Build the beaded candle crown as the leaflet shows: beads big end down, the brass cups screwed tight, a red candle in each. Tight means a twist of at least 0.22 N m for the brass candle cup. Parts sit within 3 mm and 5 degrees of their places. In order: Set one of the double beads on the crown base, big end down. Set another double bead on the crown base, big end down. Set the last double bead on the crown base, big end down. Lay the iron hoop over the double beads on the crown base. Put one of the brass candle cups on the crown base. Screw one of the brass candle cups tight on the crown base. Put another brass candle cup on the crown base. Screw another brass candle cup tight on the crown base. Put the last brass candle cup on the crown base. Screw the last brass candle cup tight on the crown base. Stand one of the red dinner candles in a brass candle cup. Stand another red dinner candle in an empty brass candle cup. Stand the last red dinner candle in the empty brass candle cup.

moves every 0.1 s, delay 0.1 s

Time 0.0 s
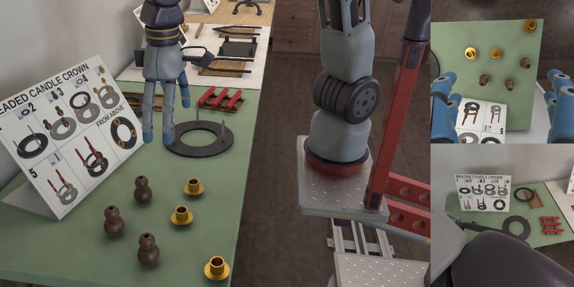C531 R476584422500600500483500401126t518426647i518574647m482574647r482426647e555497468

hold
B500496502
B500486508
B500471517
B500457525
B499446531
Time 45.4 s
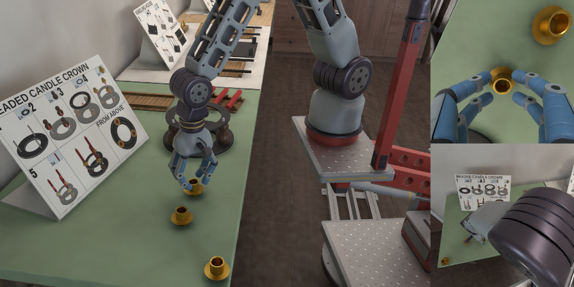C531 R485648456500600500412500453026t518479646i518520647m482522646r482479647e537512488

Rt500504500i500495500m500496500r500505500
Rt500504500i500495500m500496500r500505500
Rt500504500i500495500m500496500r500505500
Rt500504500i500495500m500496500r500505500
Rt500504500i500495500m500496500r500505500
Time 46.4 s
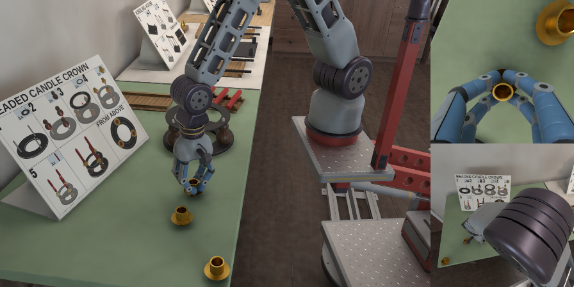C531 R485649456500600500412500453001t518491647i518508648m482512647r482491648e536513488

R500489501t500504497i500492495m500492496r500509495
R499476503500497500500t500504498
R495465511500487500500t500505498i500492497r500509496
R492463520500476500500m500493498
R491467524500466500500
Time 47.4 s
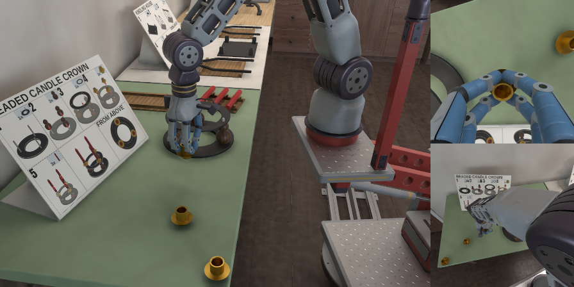C531 R480628470500600500468500405000t519493646i518507647m482510647r482492647e545504501

R500500501
R500500500
R499499501501498500500
R497495508501486500500
R494491517500473500500
R492488524500464500500
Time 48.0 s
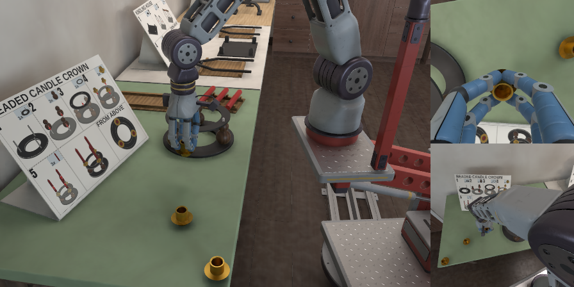C531 R480627471500600500477500403000t519493646i518507647m482510647r482492647e546504501

R490489526500461500500
R490491527501460500500
R490492527501460500500
R491493527501459500500
R491494527500459500500
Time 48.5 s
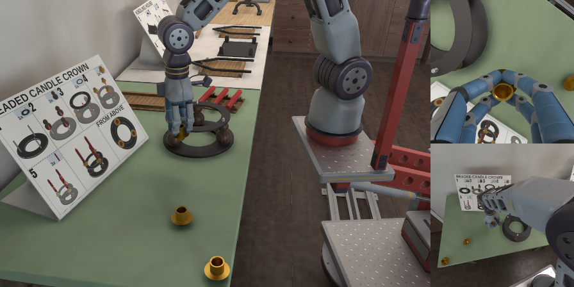C531 R475622484500600500542500409000t519493646i518507647m482510647r482492647e546502507

R490495527500460500500
R490495528500460500500
R489497531501461500500
R489498534501464500500
R489499531501475500500
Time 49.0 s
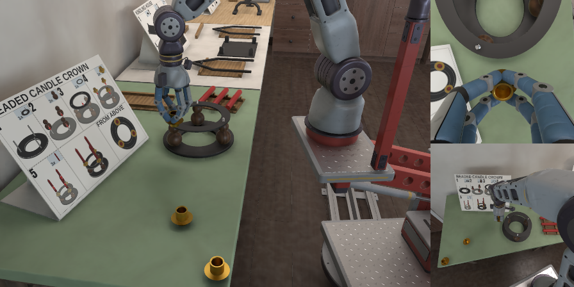C531 R470620498500600500591500458000t519493646i518507647m482510647r482492647e545502513

R491499525500486500500
R495500515
R498500506
hold
hold
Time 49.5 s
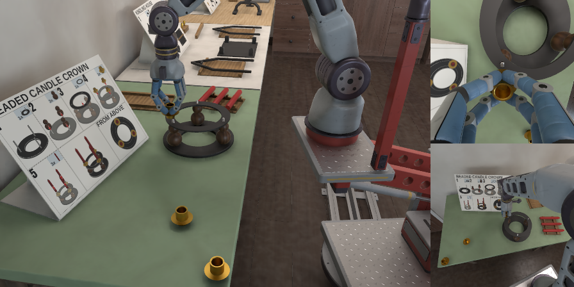C531 R466620509500600500598500482000t519493646i518507647m482510647r482492647e543503517

R502504507
R503509513500500499500
R503512514499500499500
R502511510499500499500
R501509506
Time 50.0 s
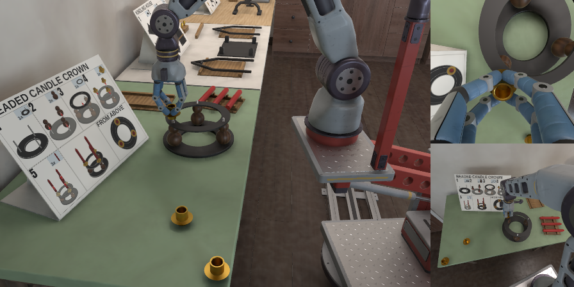C531 R467623512501600499598499482000t519493646i518507647m482510647r482492647e542504518

R500508502500503500500
R500505500500523500500
R500501500500545499500
R500500500500557499500
R500500500500559500500
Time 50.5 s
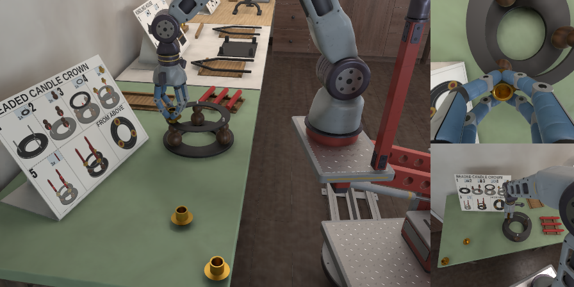C531 R467626514501600498588498453000t519493646i518506647m482510647r482493647e540504519

R500500500500560500500
R500500500499560500500
R500500500499560500500
R500500500500560500500
R500500500500560499500
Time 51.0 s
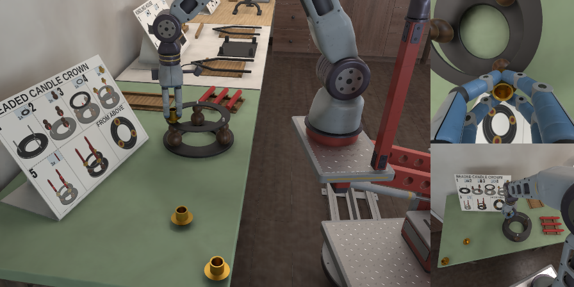C531 R467626514499600497493497400000t519493646i518506647m482510647r482494646e541504519

R500500500499560500500
R500500500499560500500
R500500500500560500500
R500500500500560499500
R500500500500560500500
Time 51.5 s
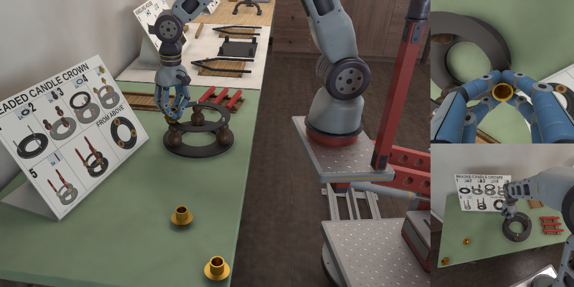C531 R467626514498600498415498447000t519493646i518506647m482510647r482494646e541504519

R500500500500560500500
R500500500500560500500
R500500501499560500500
R500500501499560500500
R500500501500560499500
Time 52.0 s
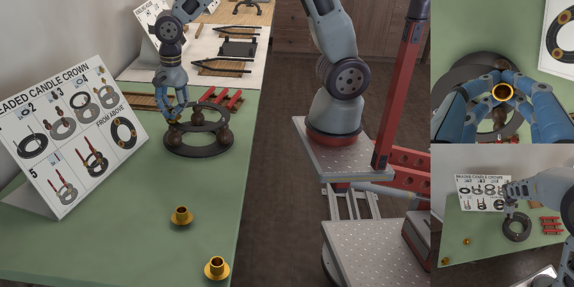C531 R467626514498600500418498557000t519492646i518506647m482509647r482494646e541504518

R500500500500560499500
R500500501500560500500
R500500501500560500500
R500500501500560500500
R500500500500560500500
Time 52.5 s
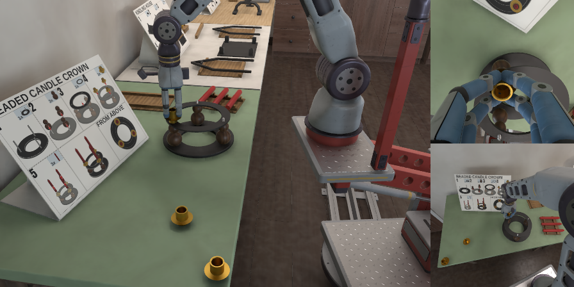C531 R467627514500600501508499600000t519492646i518506646m482509647r482494646e540504518

R500500500500560500500
R500500501499560499500
R500500501499560499500
R500500500500556500500
R500500500500536500500
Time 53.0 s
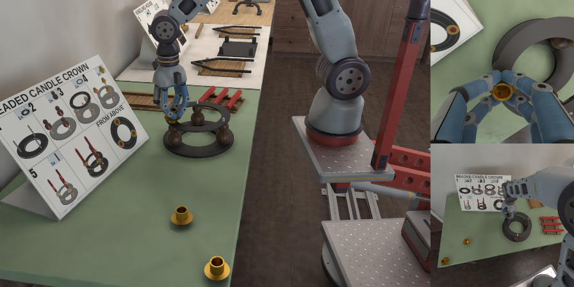C531 R467627514502600499590499543000t519492646i518505646m482509647r482494646e540505518

R500500500500515500500
hold
hold
R500500500500498500500r500507497
R500500500500496501500t500498500i500502499m500500499r500500499
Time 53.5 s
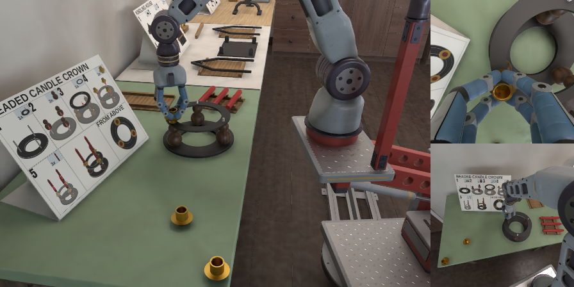C531 R467627514502600499598499522000t519492646i518506646m482509647r482494646e540505518

R500500500500491501500t500486500i500515500m500512500r500486500
R501500500500483502500t500478500i500523500m500520500r500478500
R500500500500467501500t499481500i500523500m500519500r500477500
R500500500500452501500i500514500m500512500r500486500
R499500500500443500500t500497500i500505500m500505500r500494500
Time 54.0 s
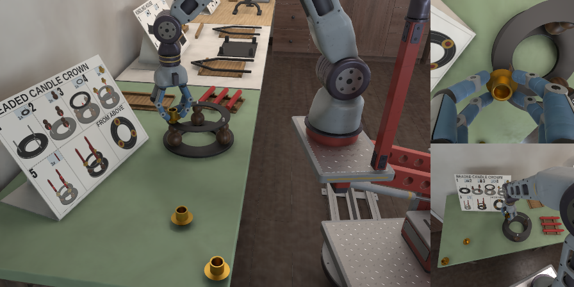C531 R467627514500600499584500554041t518471646i518528646m482528646r482472647e540504518

R501500501500441500500r500499500
R500500500500441500500
R500500500500442500500
R500500500500442501500
R500501500500441501500
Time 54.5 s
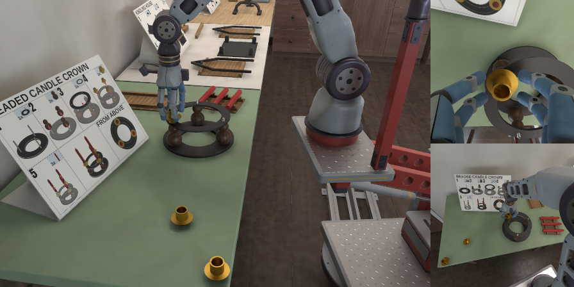C531 R467627514500600499508501600045t519469646i518530646m482530646r482469646e540504519

R500500500500441500500
R500500500501441500500
R500500500500441500500
R500501500500441500500
R500501500500442500500
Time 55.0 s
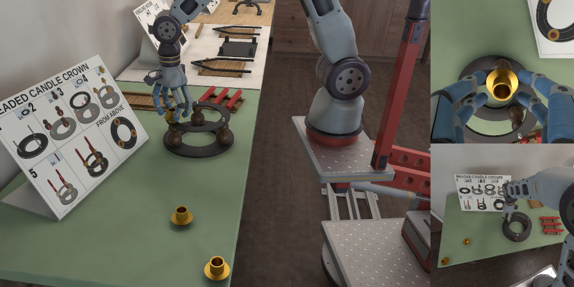C531 R467627514500600499418500557045t519469646i518530646m482530646r482469646e540504518

R500500500500442501500
R500500500500441501500
R500501500500441500500
R500501500500441500500
R500501500500441500500
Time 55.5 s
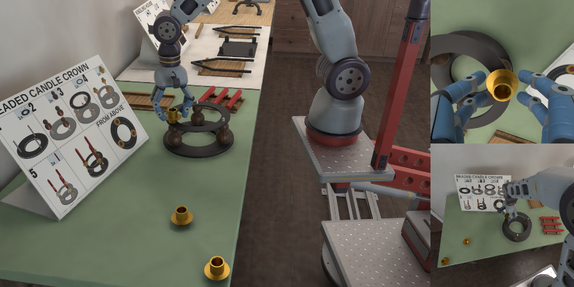C531 R467627514500600499413500450045t519469646i518530646m482530646r482469646e540504519

R500500500501441501500
R500501500501441501500
R500501500500442500500
R500501500500442500500
R500500500500441500500
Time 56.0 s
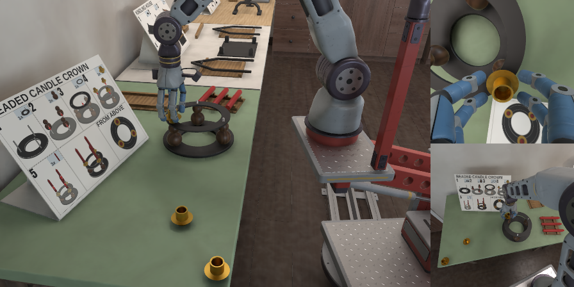C531 R467627514500600499488499401045t519469646i518530646m482530646r482469646e540504519

R500500500500441501500
R500501500500441501500
R500501500501441500500
R500501500501441500500
R500501500500445500500
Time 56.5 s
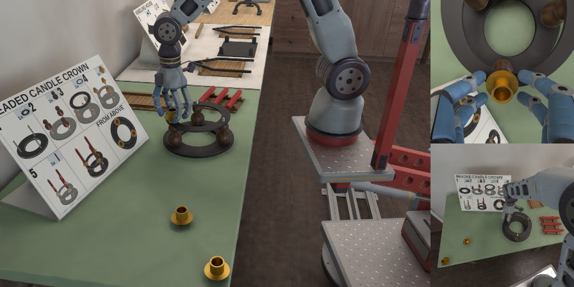C531 R467628514500600499579499439045t519469646i518530646m482530646r482469646e540505519

R500500500500465501500
R500500500500486501500
R500500500500497500500
hold
hold
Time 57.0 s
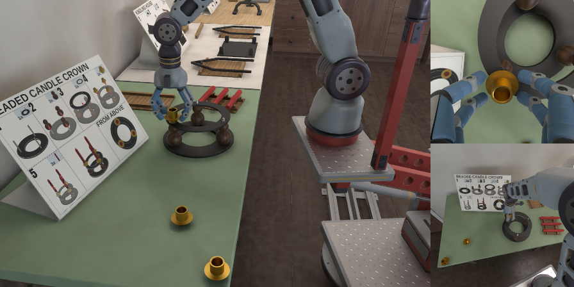C531 R467628514500600499599500487045t519469646i518530646m482530646r482469646e540505519

R500500500500502500500t500501500i500499500m500498500r500502500
R500501500500503500500t500504500i500495500m500495500r500505500
R500501500500504500500t500504500
R499501500500506500500t500504500i500496500m500495500r500505500
R499500500500514500500t500504500i500496500m500495500r500505500
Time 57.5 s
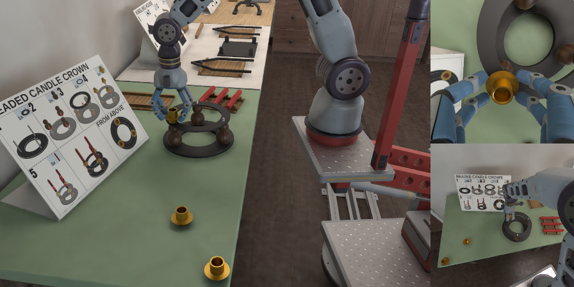C531 R467628514500600499599500484038t519473646i518527646m482527646r482473646e539505519

R500500500500525500500t500504500i500496500m500501500r500505500
R500500500500541500500t500504500i500501500m500501500r500499500
R500501500500554500500t500502500i500497499m500494499r500504499
R500501500500560500500t500504499i500492498m500489498r500509498
R500501500500562500500
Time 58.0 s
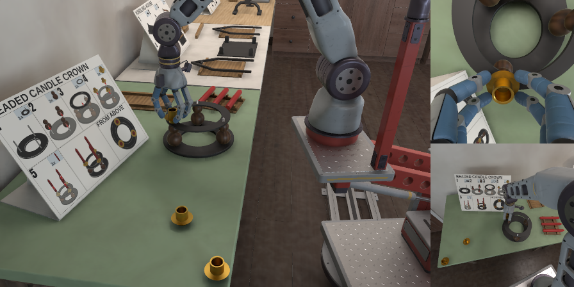C531 R467628514500600499576500435032t519477647i518525646m482526647r482476646e539505519

R500501500499562499500t500506498i500491498m500490497r500509498
R500502500499562499500t500505499i500491498m500490498r500509498
R500502500500562499500t500505499i500489497m500488497r500511497
R499502500500563499500t500505498i500488496m500487496r500512496
R499503500500563500500t500506498i500487496m500487496r500513496
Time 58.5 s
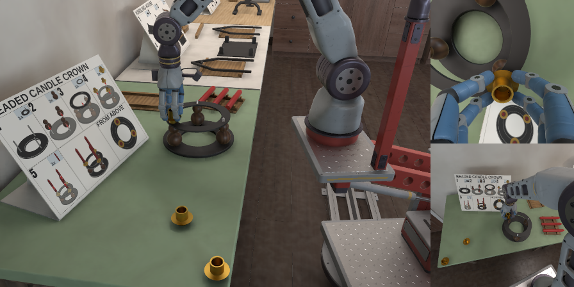C531 R467628514500600500467500405024t519481646i518521646m482521646r482479646e540505518

R500503501499562500500
R500502501499562500500
R500502501499562499500
R499503500499562499500
R499503500499562500500
